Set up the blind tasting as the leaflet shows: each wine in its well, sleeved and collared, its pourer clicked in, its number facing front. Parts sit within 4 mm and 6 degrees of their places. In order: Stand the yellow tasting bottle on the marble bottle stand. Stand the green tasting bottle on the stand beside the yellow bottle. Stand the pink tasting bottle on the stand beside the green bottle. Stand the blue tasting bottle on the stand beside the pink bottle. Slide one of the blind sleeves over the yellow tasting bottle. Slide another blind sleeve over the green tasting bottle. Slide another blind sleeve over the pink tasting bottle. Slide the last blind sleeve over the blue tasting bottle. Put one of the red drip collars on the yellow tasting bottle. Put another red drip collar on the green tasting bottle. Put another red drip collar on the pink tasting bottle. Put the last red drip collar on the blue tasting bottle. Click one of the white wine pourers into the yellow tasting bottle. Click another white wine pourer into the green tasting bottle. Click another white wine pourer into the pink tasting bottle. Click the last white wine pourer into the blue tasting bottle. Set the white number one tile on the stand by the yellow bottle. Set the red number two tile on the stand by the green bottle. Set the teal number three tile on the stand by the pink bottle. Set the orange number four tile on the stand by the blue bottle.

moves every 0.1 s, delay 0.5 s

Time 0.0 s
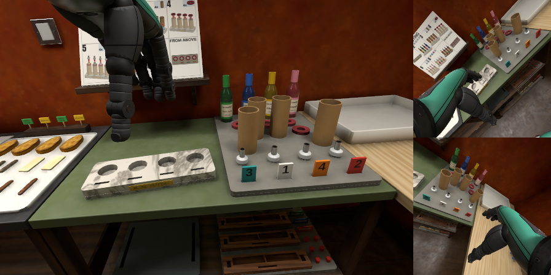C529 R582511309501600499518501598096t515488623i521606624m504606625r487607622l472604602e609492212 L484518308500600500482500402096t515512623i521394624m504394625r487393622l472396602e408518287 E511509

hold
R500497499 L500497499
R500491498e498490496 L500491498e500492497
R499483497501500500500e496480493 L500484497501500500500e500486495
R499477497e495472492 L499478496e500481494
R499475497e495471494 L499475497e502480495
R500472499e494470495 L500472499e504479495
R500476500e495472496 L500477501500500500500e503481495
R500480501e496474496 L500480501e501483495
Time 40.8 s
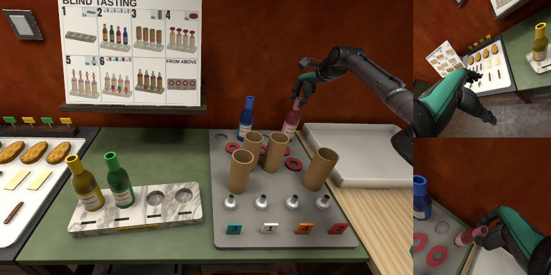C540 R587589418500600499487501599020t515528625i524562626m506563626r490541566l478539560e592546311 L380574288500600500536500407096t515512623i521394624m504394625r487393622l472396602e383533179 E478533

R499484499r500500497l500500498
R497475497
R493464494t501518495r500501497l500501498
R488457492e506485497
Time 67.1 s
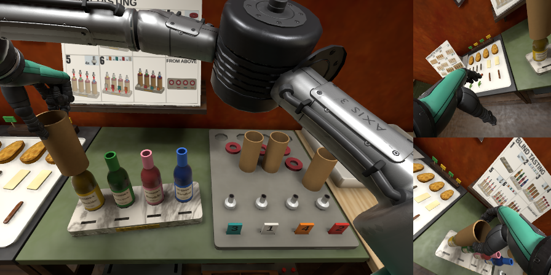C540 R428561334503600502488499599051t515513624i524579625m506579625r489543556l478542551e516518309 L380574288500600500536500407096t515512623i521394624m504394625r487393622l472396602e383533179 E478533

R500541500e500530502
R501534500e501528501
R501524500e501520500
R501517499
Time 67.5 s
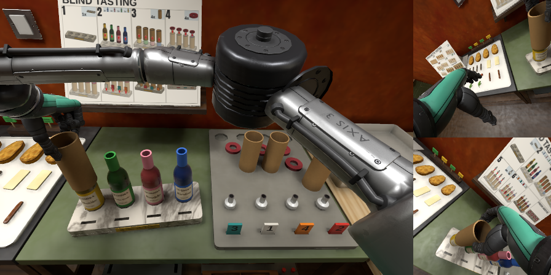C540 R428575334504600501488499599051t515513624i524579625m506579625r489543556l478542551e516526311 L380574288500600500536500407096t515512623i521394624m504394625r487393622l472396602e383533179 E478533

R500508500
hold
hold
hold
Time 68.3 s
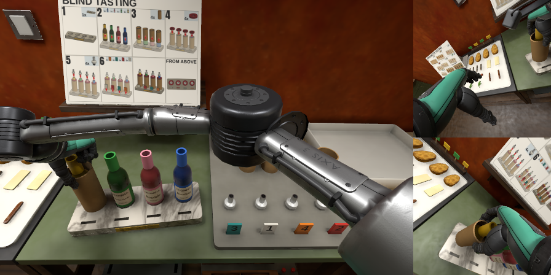C539 R428596335503600502488499599051t514513624i523578625m506579625r489543556l478542551e515541313 L380574288500600500536500407096t515512623i521394624m504394625r487393622l472396602e382533179 E478533

R500489499t500499500i500502500m500502499
R500476500t500498500i500503500m500503500
R502469501t500493500i500508500m500508500r500498504l501498503
R507469503t501492500i500510500m500510500r500499504l500499503
R520468508r500498507l500499503
R533469514r500500504l501497504e532484515
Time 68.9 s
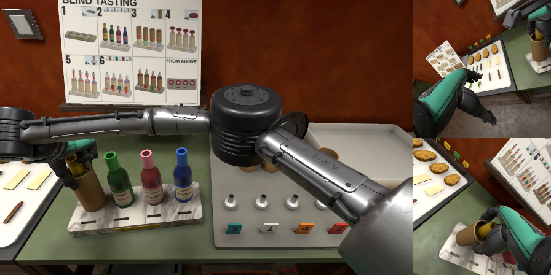C540 R428595334504600501487499599055t514510624i524580625m506581626r489543556l478542551e516541312 L380574288500600500536500407096t515512623i521394624m504394625r487393622l472396602e383533179 E478533

R544475520r500500504l501498504e543487517
R549483522r500500502e547492515
R552492523500500500500r500500502e551499513
R552499523t500501500l501500502e553501509
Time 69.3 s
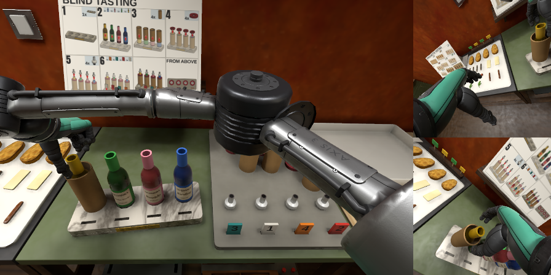C540 R430583335504600501487499599071t514504624i524589626m506589625r490542559l478541553e517537313 L380574288500600500536500407096t515512623i521394624m504394625r487393622l472396602e383533179 E478533

R553504523499500500500r500500501e553504505
R552504522499500501500r500499501e553504501
R553505521l500500501e553504497
R554504521r500499501
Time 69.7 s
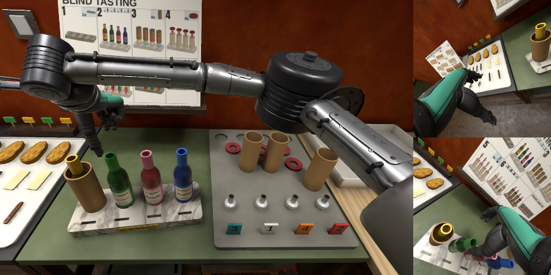C539 R448574344503600502488499599075t515502624i524591626m506591625r490541564l478539557e534532320 L380574288500600500536500407096t515512623i521394624m504394625r487393622l472396602e383533179 E478533

R554501520
R554501518499500501500
R554500517
R555499517
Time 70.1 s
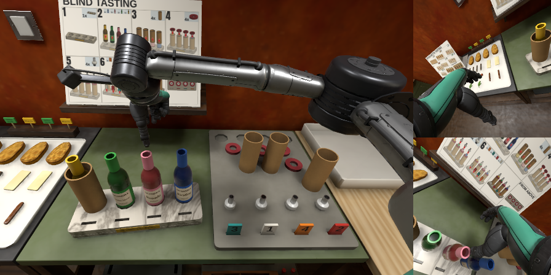C539 R471576353502600501487499599074t515502624i524591626m506592625r490541565l479539559e557533322 L380575288500600500536500407096t515512623i521394624m504394625r487393622l472396602e383533179 E478533

R555499517e542499477
R554501516e539498475
R554506516500501501500
R553512516
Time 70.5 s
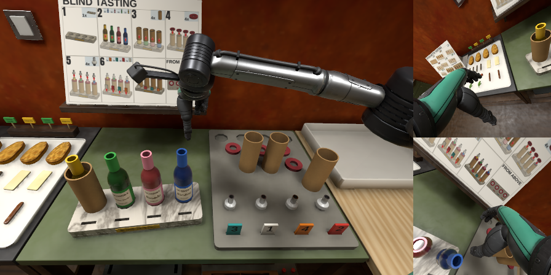C539 R494576362501600500487500599074t515502624i524591626m506592625r490540566l479539560e578536318 L380575288500600500536500407096t515512623i521394624m504394625r487393622l472396602e383533179 E478533

R550521515500500500500
R545525514
R532525510
R519521506
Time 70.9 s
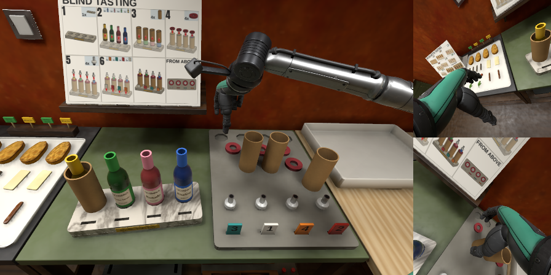C539 R517577369500600500487500599074t515502624i524591626m506592625r490540566l479539560e596536308 L380574288500600500536500407096t515512623i521394624m504394625r487393622l472396602e383533179 E478533

R509513503
R503505501
hold
hold
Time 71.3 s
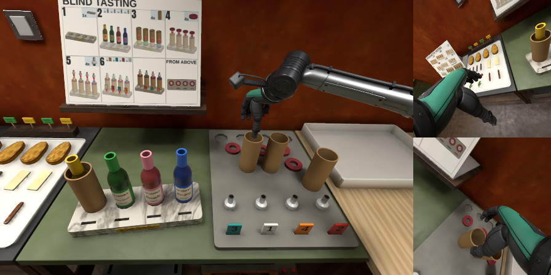C539 R537586375500600499487501599074t515502624i524591626m506592625r490540566l479539560e607538298 L380575288500600500536500407096t515512623i521394624m504394625r487393622l472396602e383533179 E478533

hold
R500509499
R500518499
R500521499
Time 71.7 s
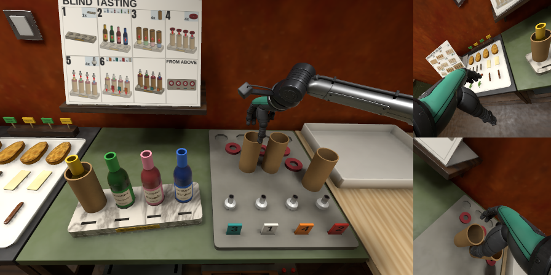C539 R541591376500600500487500599074t515502624i524591626m506592625r490540566l479539560e609539295 L380575288500600500536500407096t515512623i521394624m504394625r487393622l472396602e383533179 E478533

R500518500
R500511500
hold
hold
hold
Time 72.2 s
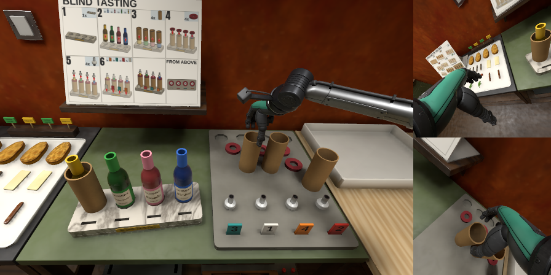C539 R541595376500600499487501599074t515502624i524591626m506592625r490540566l479539560e609540296 L380575288500600500536500407096t515512623i521394624m504394625r487393622l472396602e383533179 E478533

Rt500506500i500495500m500494500
R500499500t500511500i500489500m500489500
Rt500512500i500489500m500488500
Rt500501500i500498500m500497500
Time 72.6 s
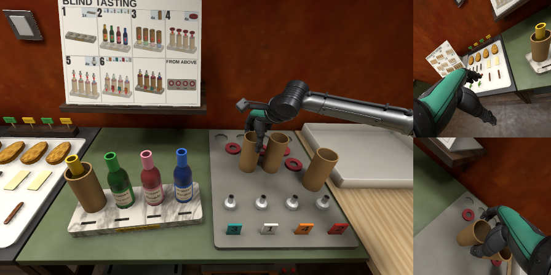C539 R541600376500600500487500599074t515502624i524591625m506592625r490540566l479539560e609541296 L380575288500600500536500407096t515512623i521394624m504394625r487393622l472396602e383533179 E478533

Rt500505500i500499500m500498500r500500499l500500499
R500497500t501513499i499495500m500495499r500500497l501501498
R499488499t501521497i499490499m500490498l501500497
R497476498r500500497l501501497
R490463496t501520497i499488499m500488498r500500497
